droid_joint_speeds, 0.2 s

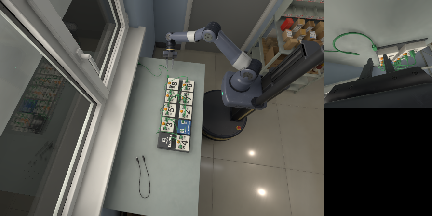R joints 25 71 47 42 91 47, 612 -88 853, -5 76 -64, -99 -10 -5, 32. Torso joints 477. Base. Camera 565 715 1935, 5 -38 -93, -99 -13 -1

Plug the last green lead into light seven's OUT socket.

[-0.07, 0.20, -0.14, 0.04, -0.09, 0.25, 0.71, 0.000, 0.000, 0.000, 0.00]
